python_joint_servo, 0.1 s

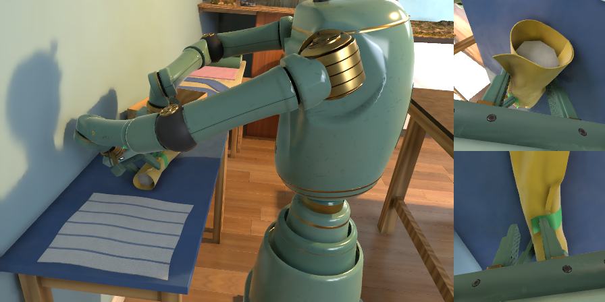R joints 87 9 -96 85 95 -95 21, 516 0 65, 18 -3 -98, -98 5 -18, 29. L joints 74 15 -81 47 146 -105 -25, 510 62 35, -49 -50 -72, 84 -5 -54, 49. Torso joints 265. Base. Camera 212 940 555, 8 -89 -44, -99 -12 6
right.servo_j([1.514, 0.164, -1.683, 1.482, 1.659, -1.664, 0.371])
right.gripper.move(0.029)
left.servo_j([1.299, 0.253, -1.408, 0.816, 2.546, -1.833, -0.442])
left.gripper.move(0.049)
torso.move(0.265)
base.move(0.000, 0.000, 0.000)

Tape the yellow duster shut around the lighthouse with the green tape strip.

right.servo_j([1.510, 0.161, -1.685, 1.474, 1.654, -1.661, 0.366])
right.gripper.move(0.030)
left.servo_j([1.301, 0.251, -1.407, 0.810, 2.553, -1.840, -0.440])
left.gripper.move(0.041)
